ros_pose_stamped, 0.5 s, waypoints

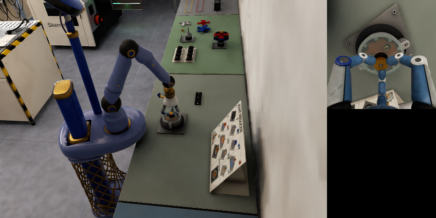R 397 63 81, 0 1 -100, 98 20 0, 24, tips 0 -22 131, 18 9 130, -15 10 130. Base. Camera 257 -1249 1249, 5 76 -65, 98 -15 -9
pose: {position: {x: 0.3974, y: 0.0629, z: 0.0809}, orientation: {x: -0.631, y: -0.776, z: -0.003, w: 0.002}}
gripper: {position: 0.0237}
thumb: {thumb_x: 0.0000, thumb_y: -0.0217, thumb_z: 0.1313}
index: {index_x: 0.0177, index_y: 0.0094, index_z: 0.1303}
middle: {middle_x: -0.0146, middle_y: 0.0101, middle_z: 0.1296}
base: {forward: 0.0000, left: 0.0000, turn_left: 0.000}

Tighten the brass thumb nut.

pose: {position: {x: 0.3936, y: 0.0607, z: 0.0816}, orientation: {x: -0.946, y: -0.323, z: -0.002, w: 0.005}}
gripper: {position: 0.0091}
thumb: {thumb_x: 0.0000, thumb_y: -0.0075, thumb_z: 0.1222}
index: {index_x: -0.0022, index_y: 0.0012, index_z: 0.1162}
middle: {middle_x: -0.0003, middle_y: -0.0009, middle_z: 0.1172}
base: {forward: 0.0000, left: -0.0001, turn_left: 0.000}
